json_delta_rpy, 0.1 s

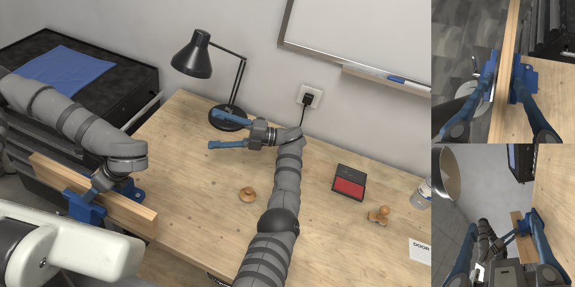R 664 -31 203, -23 97 0, 0 0 -100, 124. L 359 204 152, 7 53 -85, 99 -13 0, 53. Camera -64 -210 891, 69 16 -71, 31 -95 9

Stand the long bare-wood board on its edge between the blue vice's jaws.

{"left": {"position": {"x": -0.3, "y": -2.8, "z": 9.5}, "rotation": {"roll": -0.3, "pitch": 0.4, "yaw": 0.5}}}
